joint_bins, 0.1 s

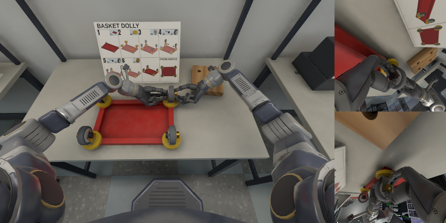R joints 33 58 -69 56 108 -86 115, 535 -47 86, -1 100 -1, -36 -1 -93, 19, tips 14 29 124, 23 63 124, 6 65 124, -10 43 56, -22 42 51. L joints 43 59 -88 76 107 -54 101, 532 13 86, 1 -100 0, -17 0 99, 18, tips 16 -30 124, 24 -64 125, 6 -62 125, -10 -43 56, -22 -41 51. Torso joints 550. Base. Head 0 57. Camera 104 0 598, 54 0 -84, 0 -100 0

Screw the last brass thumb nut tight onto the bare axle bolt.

128 128 128 128 128 128 128 13 128 126 129 128 128 128 128 129 128 128 128 128 128 128 128 128 128 128 128 128 128 128 9 128 131 129 128 128 128 128 127 128 128 128 128 128 128 128 128 128 128 128 128 128
